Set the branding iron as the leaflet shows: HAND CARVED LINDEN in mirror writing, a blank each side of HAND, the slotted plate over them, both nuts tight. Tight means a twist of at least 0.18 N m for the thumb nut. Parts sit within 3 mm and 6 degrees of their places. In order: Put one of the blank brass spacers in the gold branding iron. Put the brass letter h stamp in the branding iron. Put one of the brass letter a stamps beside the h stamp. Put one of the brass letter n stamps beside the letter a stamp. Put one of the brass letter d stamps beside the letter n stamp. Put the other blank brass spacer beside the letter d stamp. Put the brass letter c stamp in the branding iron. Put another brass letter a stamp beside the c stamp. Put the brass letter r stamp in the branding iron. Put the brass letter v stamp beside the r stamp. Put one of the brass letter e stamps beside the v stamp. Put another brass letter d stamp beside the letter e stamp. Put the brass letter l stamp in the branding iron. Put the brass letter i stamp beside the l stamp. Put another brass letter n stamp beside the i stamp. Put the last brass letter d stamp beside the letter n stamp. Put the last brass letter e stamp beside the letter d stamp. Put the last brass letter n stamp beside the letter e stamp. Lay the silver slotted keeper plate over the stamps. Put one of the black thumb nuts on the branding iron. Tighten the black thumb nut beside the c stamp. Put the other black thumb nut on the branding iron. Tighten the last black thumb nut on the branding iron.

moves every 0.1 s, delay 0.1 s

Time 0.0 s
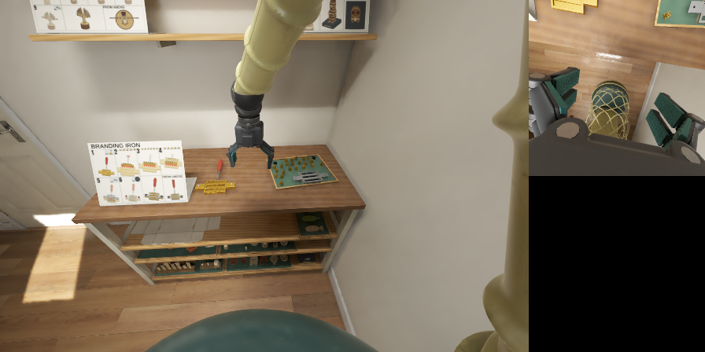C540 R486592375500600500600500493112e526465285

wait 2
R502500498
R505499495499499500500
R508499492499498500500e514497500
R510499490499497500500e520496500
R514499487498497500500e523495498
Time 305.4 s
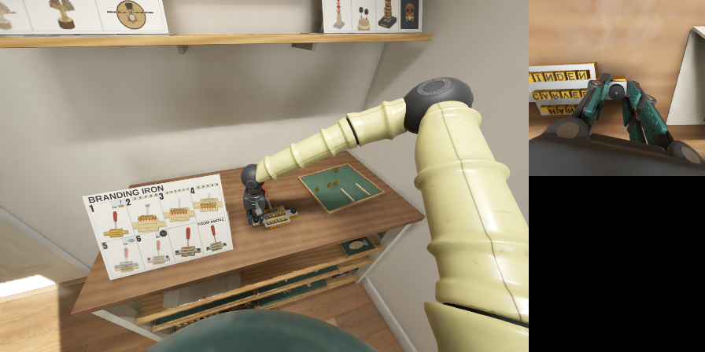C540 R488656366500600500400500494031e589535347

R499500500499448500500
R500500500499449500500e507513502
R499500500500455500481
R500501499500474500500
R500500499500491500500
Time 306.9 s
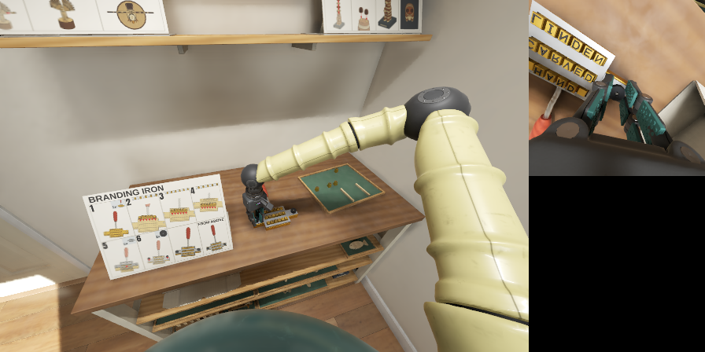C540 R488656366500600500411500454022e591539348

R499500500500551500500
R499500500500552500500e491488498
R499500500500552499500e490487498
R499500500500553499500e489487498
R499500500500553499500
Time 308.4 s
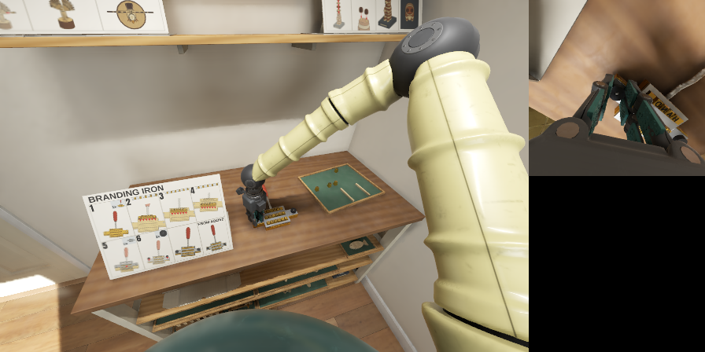C540 R488656366500600500582500557022e568512341

R499500500501557500500e464476487
R499500500501557499500
R499500500500555499500
R499500500500546500500e466484486
R499500500501537500500e474489489
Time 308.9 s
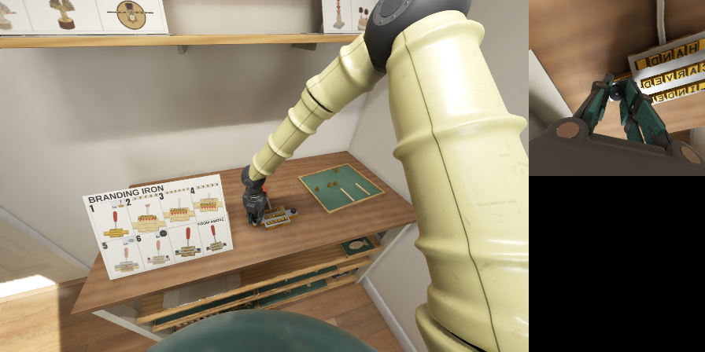C540 R488656366500600499592500461023e550501334

R499500500501533499500
R499500500500533500500
R499500500500533500500
R499500500500533500500e477493491
R499500500500533500500
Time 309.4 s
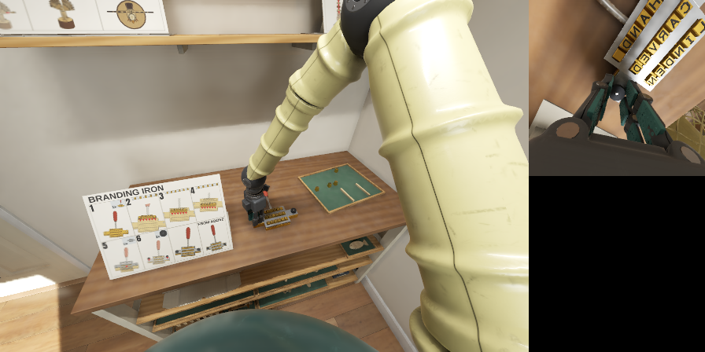C540 R488656366500600500554500416022e538495328

R499500500500531500500
R499500500500521500500
hold
hold
R500499500500500500514
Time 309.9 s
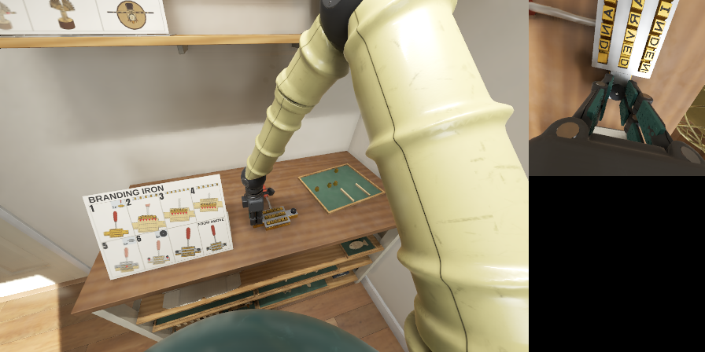C540 R488657366500600500520500402023e529493325

R499499500500499500508e503501501
Re503501501
hold
R501500500
hold
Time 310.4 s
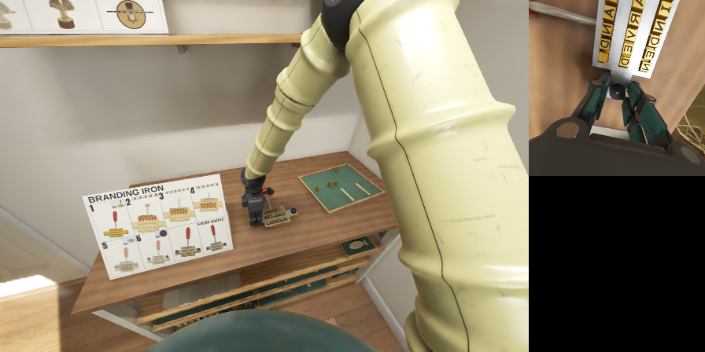C540 R488656366500600500521500402031e530493325

hold
R500500500500477500500
R500500500500454500500e531509514
R500500500500445500500
R501501500500448500481e536514516
R500500499500468500500
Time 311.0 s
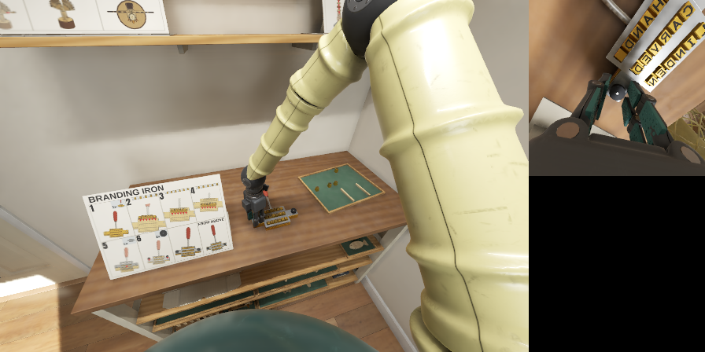C540 R488656366500600500569500427031e540496329

R499500499500489500500
R499500500
R499500500500503500500
R499500500500516500500
R499500500500530500500e481493492
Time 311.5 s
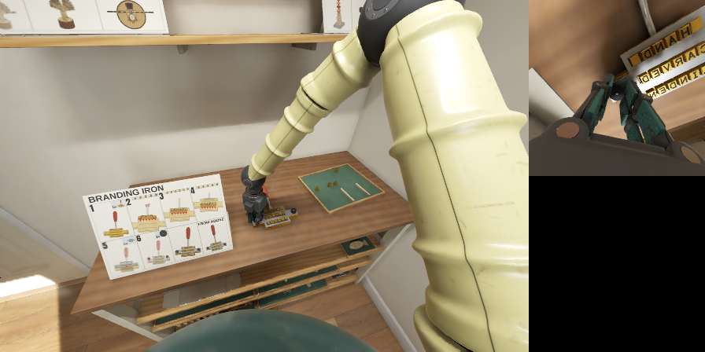C540 R488656366500600500586500449022e545498332

R499500500500539500500
R499500500500540500500
R499500500500539500500e473492489
R499500500500535499500
R499500500500523499500
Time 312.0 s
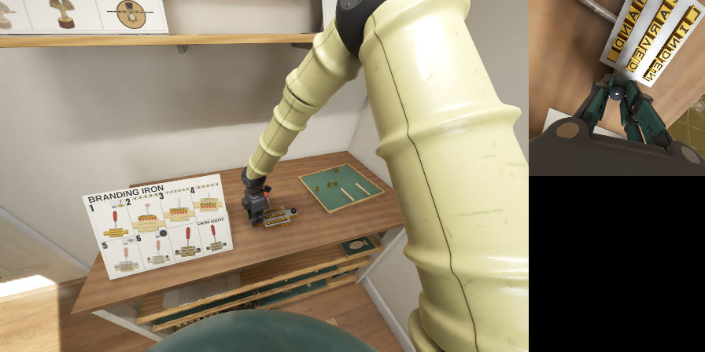C540 R488656366500600500541500409023e534494327

R500500500501509500500
hold
hold
R500500500500501500515
R500500500500501500508
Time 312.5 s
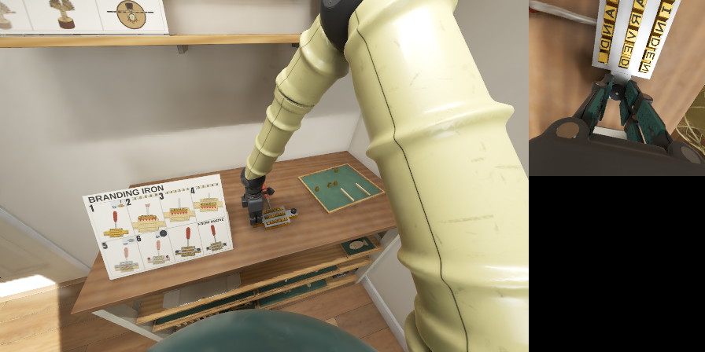C540 R488656366500600500521500402023e529493325

hold
hold
hold
hold
R500500499500500500481
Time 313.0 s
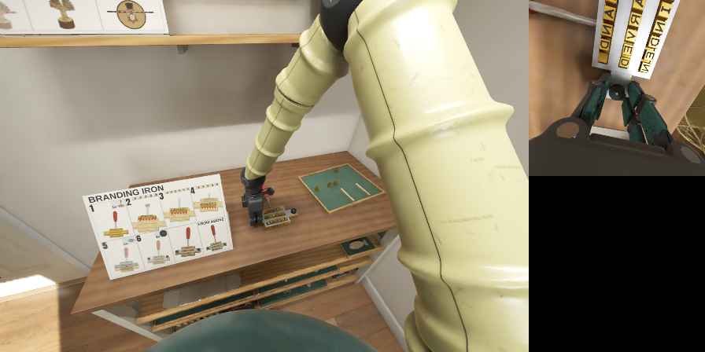C540 R488656366500600500520500402031e529493325

hold
hold
hold
R500500500500506500500
R500500500500517500500e493499497
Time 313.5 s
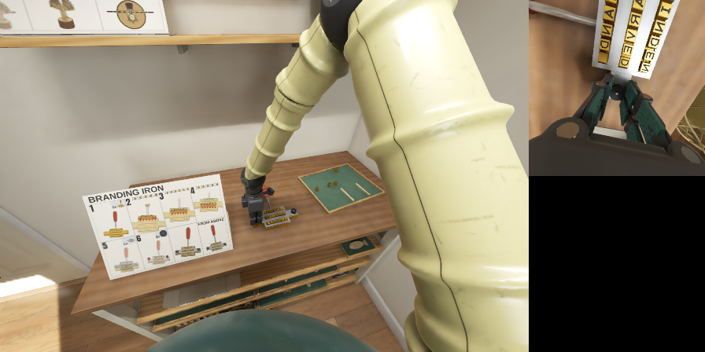C540 R488656366500600500520500402023e529493325

R500500499500526500500
R499500500500528500500
R499500500500522500500
R499499500500512500500
hold
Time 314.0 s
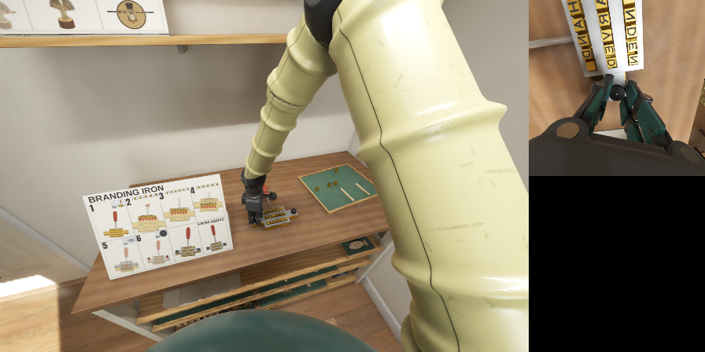C540 R488656366500600500481500402023e524492322

hold
R500499499500501500514
R500499499500500500509
R500499499500500500500
R500500500
